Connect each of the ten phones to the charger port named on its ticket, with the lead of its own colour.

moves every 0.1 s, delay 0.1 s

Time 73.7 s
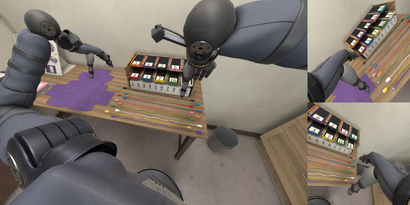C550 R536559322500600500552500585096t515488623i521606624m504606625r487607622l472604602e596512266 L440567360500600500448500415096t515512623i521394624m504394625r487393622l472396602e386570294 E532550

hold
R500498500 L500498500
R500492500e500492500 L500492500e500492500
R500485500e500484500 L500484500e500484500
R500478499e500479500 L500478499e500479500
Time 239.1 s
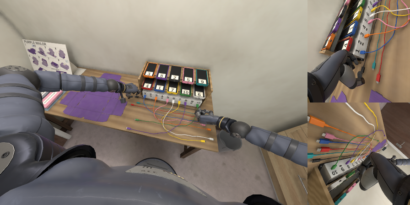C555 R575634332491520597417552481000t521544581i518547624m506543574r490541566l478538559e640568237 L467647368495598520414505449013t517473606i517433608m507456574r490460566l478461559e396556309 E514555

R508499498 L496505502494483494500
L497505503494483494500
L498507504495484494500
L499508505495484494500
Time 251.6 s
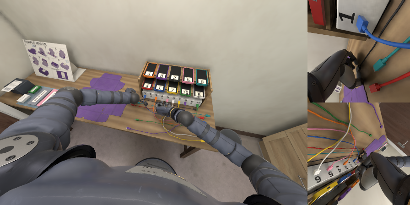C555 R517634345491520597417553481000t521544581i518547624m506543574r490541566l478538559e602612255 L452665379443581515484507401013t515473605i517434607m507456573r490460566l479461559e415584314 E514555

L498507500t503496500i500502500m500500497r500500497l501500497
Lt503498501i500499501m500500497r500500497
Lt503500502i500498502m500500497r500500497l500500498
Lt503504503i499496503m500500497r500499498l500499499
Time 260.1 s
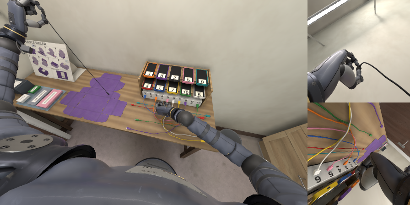C555 R517634345491521597417553481000t521544581i518547624m506543574r490541566l478538559e602612254 L379534399544514589484598493004t516467606i518439607m507455565r490458558l478459553e380567285 E514555

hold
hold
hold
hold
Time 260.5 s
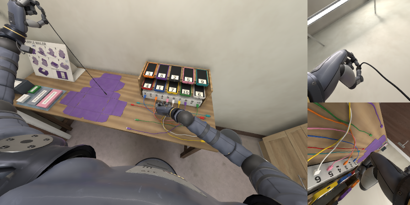C555 R517634345491521597417553481000t521544581i518547624m506543574r490541566l478538559e602612254 L379534399544514589484598493004t516467606i518439607m507455565r490458558l478459553e380567285 E514555

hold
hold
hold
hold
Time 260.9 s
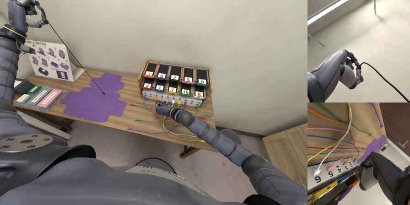C555 R517634345491521597417553481000t521544581i518547624m506543574r490541566l478538559e602612254 L379534399544514589484598493004t516467606i518439607m507455565r490458558l478459553e380567285 E514555

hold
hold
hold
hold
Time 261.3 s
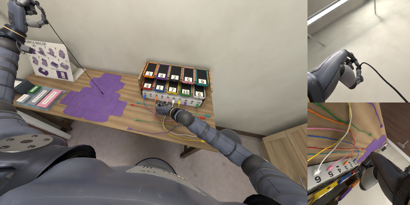C555 R517634345491521597417553481000t521544581i518547624m506543574r490541566l478538559e602612254 L379534399544514589484598493004t516467606i518439607m507455565r490458558l478459553e380567285 E514555

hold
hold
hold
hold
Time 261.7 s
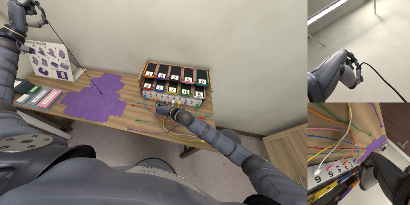C555 R517634345491521597417553481000t521544581i518547624m506543574r490541566l478538559e602612254 L379534399544514589484598493004t516467606i518439607m507455565r490458558l478459553e380567285 E514555

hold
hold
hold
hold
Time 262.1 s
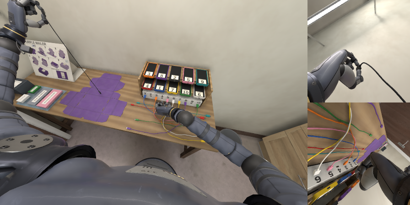C555 R517634345491521597417553481000t521544581i518547624m506543574r490541566l478538559e602612254 L379534399544514589484598493004t516467606i518439607m507455565r490458558l478459553e380567285 E514555

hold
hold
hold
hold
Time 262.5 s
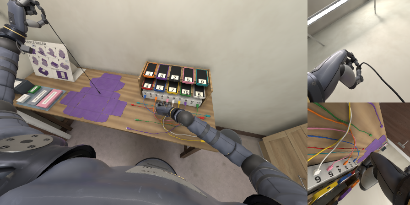C555 R517634345491521597417553481000t521544581i518547624m506543574r490541566l478538559e602612254 L379534399544514589484598493004t516467606i518439607m507455565r490458558l478459553e380567285 E514555

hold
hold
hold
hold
